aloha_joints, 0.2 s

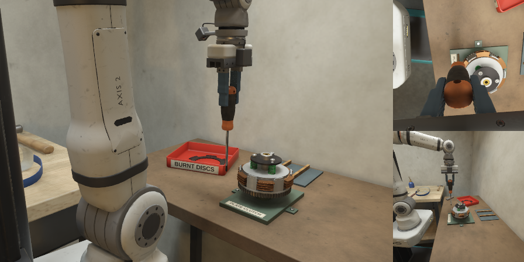R joints -16 -12 113 0 79 -85, 375 89 254, 0 -1 -100, 98 19 0, 31. Torso joints 392. Camera -158 -445 384, 61 75 -26, 78 -63 2
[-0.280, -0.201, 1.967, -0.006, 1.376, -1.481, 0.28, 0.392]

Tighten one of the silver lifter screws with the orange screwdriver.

[-0.223, -0.154, 1.801, -0.007, 1.497, -1.634, 0.00, 0.392]
